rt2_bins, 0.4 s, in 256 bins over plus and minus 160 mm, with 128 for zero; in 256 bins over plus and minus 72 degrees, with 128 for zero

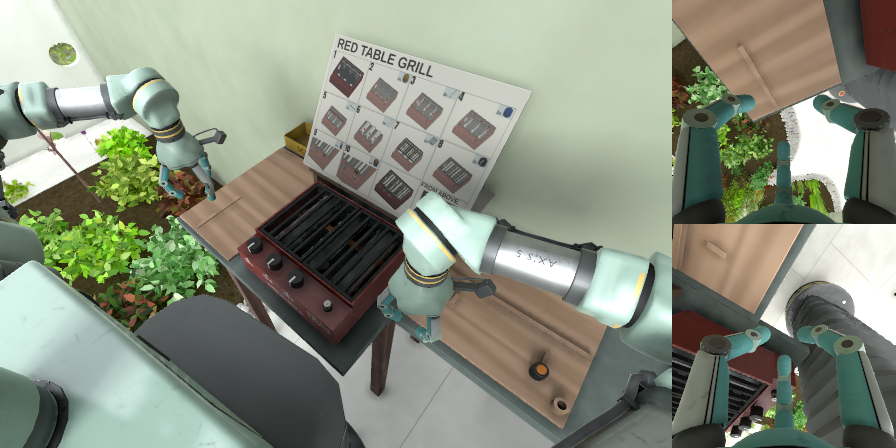R 379 -148 122, 0 0 -100, -99 11 0, 37, tips 0 -27 147, 23 13 147, -23 14 146. L 411 419 141, 0 0 -100, -11 -99 0, 74, tips 0 45 147, 39 -22 146, -39 -23 146. Base. Camera 117 -200 676, 51 39 -77, 54 -84 -7

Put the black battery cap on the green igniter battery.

0 149 56 109 128 128 197 189 128 128 128 128 128 128 128 128 128 128 128 128 128 128 128 122 128 128 128 128 128 128 128 128 128 128 128 128
